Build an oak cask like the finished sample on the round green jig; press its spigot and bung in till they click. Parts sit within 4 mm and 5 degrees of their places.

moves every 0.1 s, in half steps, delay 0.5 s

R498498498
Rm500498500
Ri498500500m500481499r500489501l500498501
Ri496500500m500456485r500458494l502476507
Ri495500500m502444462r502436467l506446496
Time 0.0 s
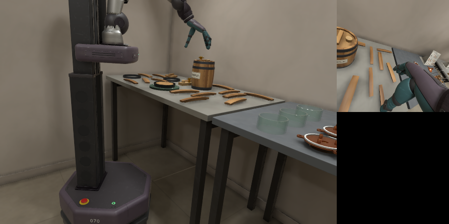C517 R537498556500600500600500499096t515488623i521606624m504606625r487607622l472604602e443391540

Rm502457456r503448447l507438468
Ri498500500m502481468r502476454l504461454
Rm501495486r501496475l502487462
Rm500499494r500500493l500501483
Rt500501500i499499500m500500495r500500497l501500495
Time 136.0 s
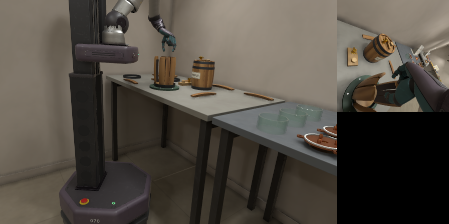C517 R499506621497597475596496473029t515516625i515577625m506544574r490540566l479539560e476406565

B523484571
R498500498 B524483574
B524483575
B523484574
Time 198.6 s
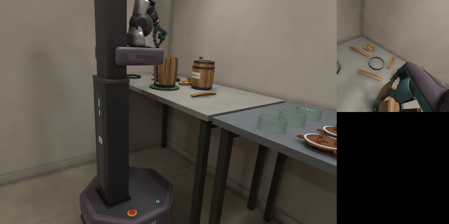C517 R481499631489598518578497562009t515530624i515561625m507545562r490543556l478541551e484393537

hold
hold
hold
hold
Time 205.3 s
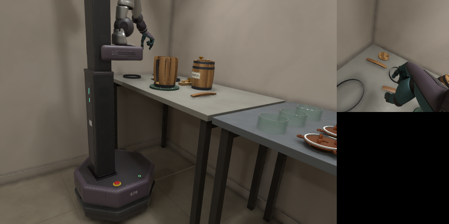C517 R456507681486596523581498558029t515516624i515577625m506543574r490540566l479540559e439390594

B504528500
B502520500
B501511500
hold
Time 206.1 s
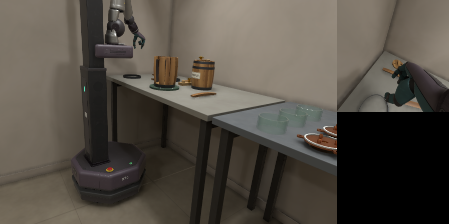C517 R438507715486596523581498558029t515516624i515577625m506543574r490540566l479540559e419390628

R500452500
R502450500502500500500
R500450500
R500454498502500500500
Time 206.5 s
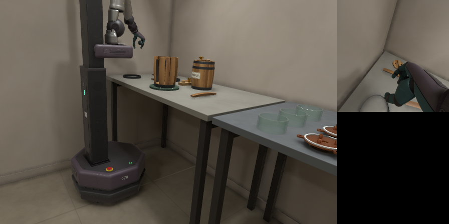C517 R438506715486596523581498558030t515516624i515578625m506543574r490540566l479540559e417390628

R498456498
R500470498e499502474
R500484498
hold
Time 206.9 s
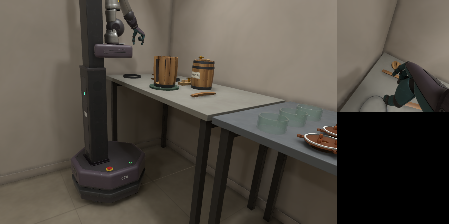C517 R437498715486596523582498558040t515509624i515585625m506543574r490540566l479540559e401391623

hold
hold
hold
hold
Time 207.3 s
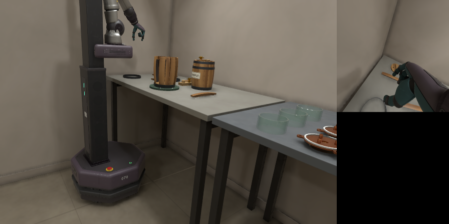C517 R437491715486596524582498558040t515509624i515585625m506543574r490540566l479540559e398392617

hold
R502502498
hold
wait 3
R500498498
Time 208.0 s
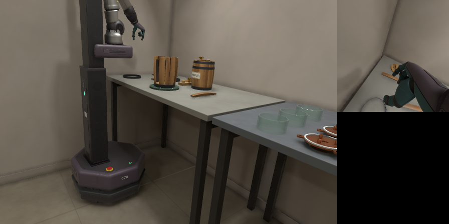C517 R437490716486596524582498558040t515509624i515585625m506543574r490540566l479540559e399392616

R506494503502500500500
R511490508506502501500
R518486515510506503500
R525482521514508504500e513498508
R533476528516510504500e519496511
R538472531520512505500e522496513
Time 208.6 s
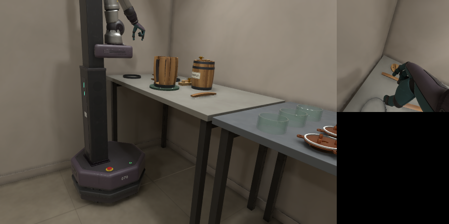C517 R437490716486596524582498558040t515509624i515585625m506543574r490540566l479540559e399392617

R546468536522512505500e522496517
R549464539523514507500e524496519
R555462542525514507500e525496521
R559462542527514510500e527496524
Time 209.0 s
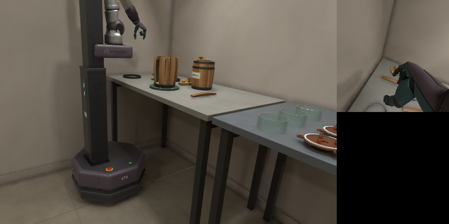C517 R441488719486594530584495555040t515509624i515585625m506543574r490540566l479540559e400391618

R561464540529512512500
R564466539528512516500
R566468537526510518500
R566474533524510519500
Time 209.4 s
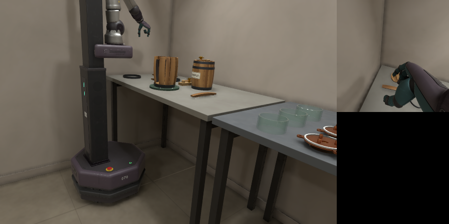C517 R449482727485589543588492547040t515509624i515585625m506543574r490540566l479540559e405391621

R567482527519510521500e533502539
R568490521515508524500e531502540
R567500515510508528500e530504546
R570514505504508529500e532506549
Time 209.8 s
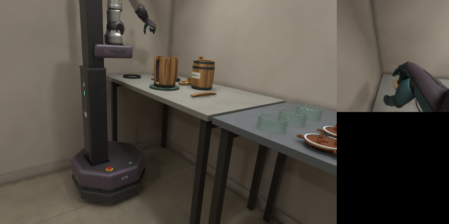C517 R460475735482579559592492539040t515509624i515585625m506543574r490540566l479540559e410390626

R567524497498510530500e530508548
R569534485490512529500e528510548
R568544475484516530500
R570552461478520529500
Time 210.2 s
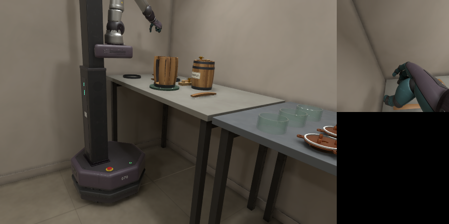C517 R471472741476569568594500533040t515509624i515585625m506543574r490540566l479540560e416390632

R571558449472524529500
R575560437466528526500
R576558425463534521500e520518551
R578554415459538517500e518520549
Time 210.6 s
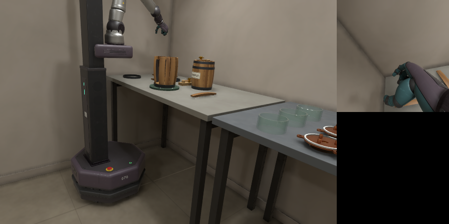C517 R483477740468565569595518527040t515509624i515585625m506543574r490540566l479540560e422392641

R579546407458542513500e516520546
R580538402457544508500e514522548
R578526397457546502500e510522546
R576514397458546497500e508520543
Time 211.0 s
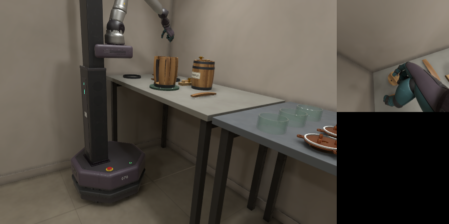C517 R496488731466571562592538508040t515509624i515585625m506543574r490540566l479540560e427395650

R572502397461546491500e507520541
R567494402463544487500e505520539
R563486407466542483500e504520535
R555478417468538482500e504518533
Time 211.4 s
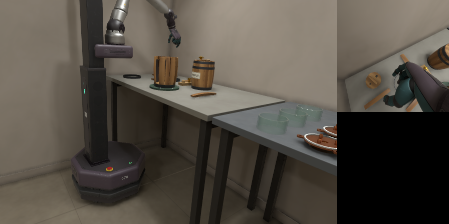C517 R511497714474583550587543474040t515509624i515585625m506543574r490540566l479540560e430398659

R548472426472534480500e502516529
R541470437476530481500e503514525
R533472448482524484500
R526476459486518486500
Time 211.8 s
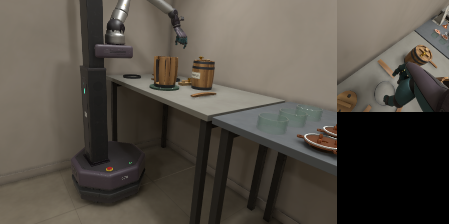C517 R524498695490594533576528442040t515509624i515585625m506543574r490540566l479540560e431402666

R518482470489512491500
R511488479493508493500
hold
hold
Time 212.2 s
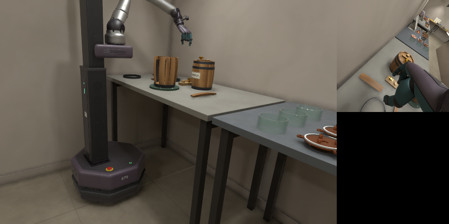C517 R534493682507598517564509424040t515509624i515585625m506543574r490540566l479540560e432404671

hold
hold
hold
R498498498
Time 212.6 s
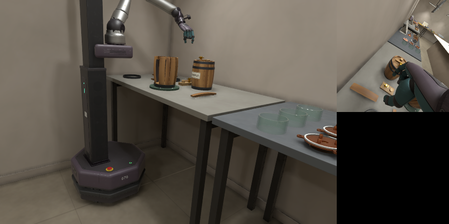C517 R537490677514599510558500419040t515509624i515585625m506543574r490540566l479540560e432406673

R496498497
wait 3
R501524496
R501554496
R498594498
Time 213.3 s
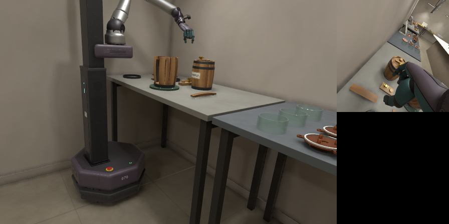C517 R537490677514599510558500419040t515509624i515585625m506543574r490540566l479540560e431406674

R500622500e534546545
R498642498500502500500e542558552
R499648496
R499652496
R499650496
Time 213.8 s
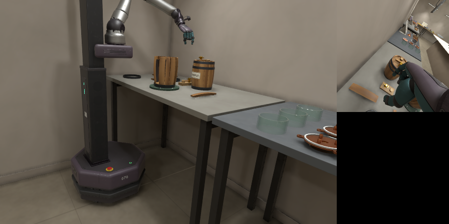C517 R537494677514599510558500419040t515509624i515585625m506543574r490540566l479540560e432407675

R499646496
R499636496
R499610496
R499582496
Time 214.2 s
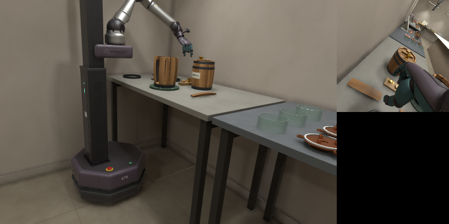C517 R537518677514599510558500418040t515509624i515585625m506543574r490540566l479540560e439417684

R498544498
R498518498
hold
hold
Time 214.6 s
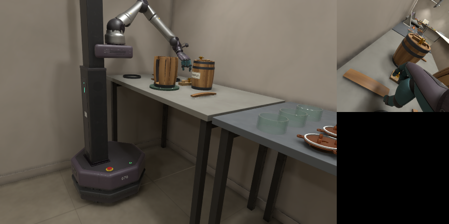C517 R537545677514599510558500418040t515509624i515585625m506543574r490540566l479540560e447434694

hold
hold
R500498498
R502498498
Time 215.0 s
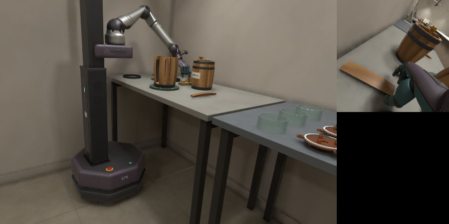C517 R537556677514599510558500418040t515509624i515585625m506543574r490540566l479540560e450442698

hold
R500498498
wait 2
R500516498t500506500i500494500
R500532498
R500542498
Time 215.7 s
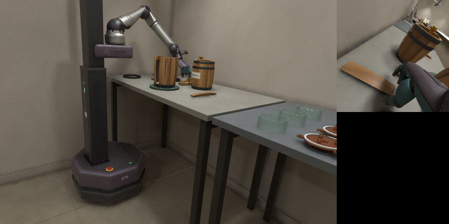C517 R537556677514599510558500418040t515509624i515585625m506543574r490540566l479540560e450442698

R498540498t500504500i500495500
R498526498t500503500i500495500
Rt500503500
Rt500503500i500496500
Rt500504500i500496500
Rt500504500i500496500
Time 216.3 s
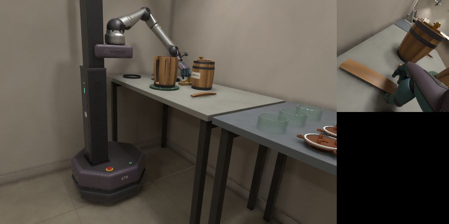C517 R537560677514599510558500418032t515515624i515579625m506543574r490540566l479540560e451446699

Rt500504500i500496500
Rt500504500i500496500
R498494498t500501500i499499500
R496476499499500504500t500504499i500496499m500500499
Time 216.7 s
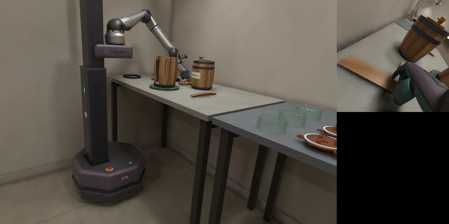C517 R537564677514599510558500418026t515518624i515574625m506543574r490540566l479540560e452449700

R492452501497500506500t501510498i501490498m500500497r500500497l500500498
R490428503493500509500t501514497i502486497
R487414504490500513500m500500497r500500497l500500497
R489406507490500515500t501515497i502487497m500500497r500500497e491428464
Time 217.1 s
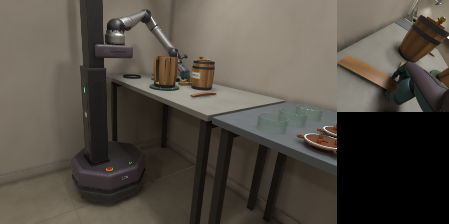C517 R537564677514599510558500418021t515522624i515571625m506543574r490540566l479540560e452449700

R491404509490500515500i501487497m500500497r500500497l501500498
R494404511488498517500m500500497r500500497l501501498
R498406516487500519500t501514497m500500497r500500497l501501498
R501412524485500522500
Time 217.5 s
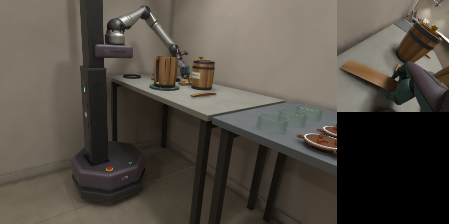C517 R535555677510599507558500418019t515523624i516569625m506544571r490540563l479540558e450443698

R504418529483500524500t501513497m500500497r500501497l500500498
R505420525485500520500
R502420514492500513500m500500497l500500498
R501428504497500506500
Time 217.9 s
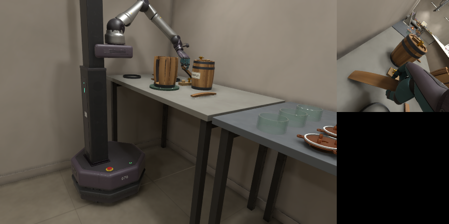C517 R534538679500600500558500419017t515524624i515569625m506544568r490540560l479540555e448430692

R500440498m500501498r499501499l500501499
R501464496
hold
R498496498i502487497r500502499l500501499
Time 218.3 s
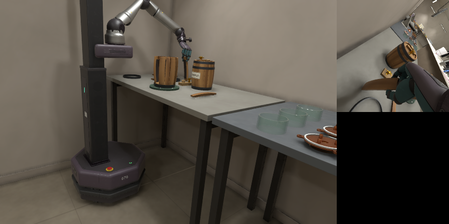C517 R534523684487599491558500418017t515524624i515568625m506544565r491541557l479540553e449427688

hold
hold
hold
hold
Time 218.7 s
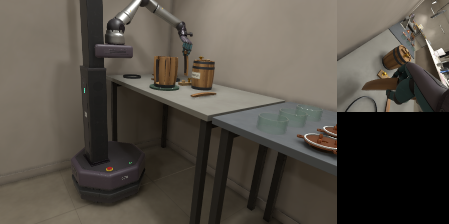C517 R534514684486598490558500419017t515524624i515568625m506545562r490542556l478541552e447423685

R499500496
hold
hold
hold
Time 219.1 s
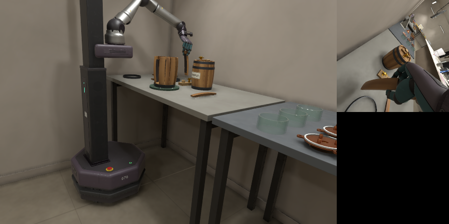C517 R534513684486598490558500419017t515524624i515568625m506545562r490543556l478542551e447422685

R486498486500514500500t501518495i503482494
R469498472500532502500t501519495i503481494
R450498453497554504500t501521494i503479493
R435498441497570506500i502480494
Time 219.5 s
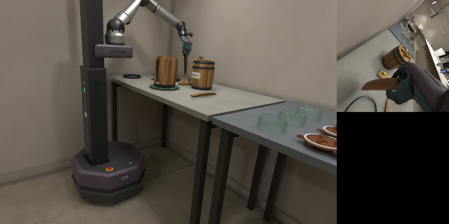C517 R534514684486598490558500419017t515524624i515568625m506545562r490543556l478542551e447422685

R424498432497582506500
R419498427499586506500
R415498424499588506500
R415498424501588508500
